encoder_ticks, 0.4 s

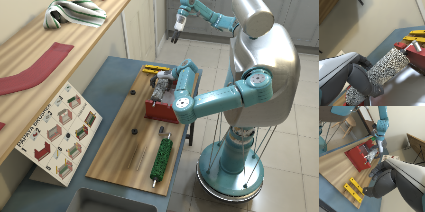R joints 34 60 4 118 96 -93 -50, 425 -327 241, 30 -5 -95, 18 98 0, 35, tips 15 22 125, 21 72 125, 4 72 125. L joints 79 15 -89 113 22 -91 86, 485 -24 127, 24 -3 -97, -96 17 -24, 64, tips 15 -7 124, 20 -86 125, 4 -86 125. Torso joints 300. Base. Camera 366 1063 1086, 8 -70 -71, -100 -10 -2
2429,2735,2091,3386,3135,994,1480,35,15,22,125,21,72,125,4,72,125,2951,2224,1030,3339,2293,1018,3022,64,15,-7,124,20,-86,125,4,-86,125,300,0,0,2048

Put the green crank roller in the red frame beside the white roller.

2431,2735,2090,3387,3135,994,1482,35,16,22,125,21,72,126,4,72,125,3001,2307,1091,3464,2375,961,3003,71,15,-4,124,21,-89,125,4,-90,125,300,0,0,2048
